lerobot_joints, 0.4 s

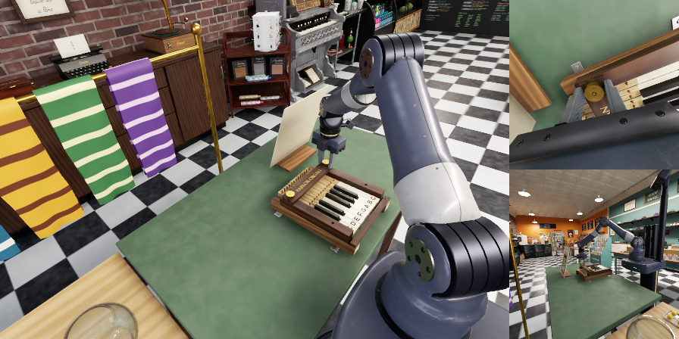R joints 41 60 64 0 55 56, 487 -366 98, 0 0 -100, -99 11 0, 35. Torso joints 575. Base. Camera 100 379 712, 57 -55 -61, -73 -68 -6
{"j1.pos": 40.6, "j2.pos": 60.3, "j3.pos": 64.2, "j4.pos": -0.1, "j5.pos": 55.4, "j6.pos": 55.9, "grip.pos": 32, "t1.pos": 575.4, "forward.pos": 0.0, "left.pos": 0.0, "turn_left.pos": 0.0}

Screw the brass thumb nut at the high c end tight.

{"j1.pos": 40.6, "j2.pos": 60.4, "j3.pos": 64.3, "j4.pos": 0.0, "j5.pos": 55.2, "j6.pos": 0.5, "grip.pos": 32, "t1.pos": 575.2, "forward.pos": 0.1, "left.pos": -0.1, "turn_left.pos": 0.0}
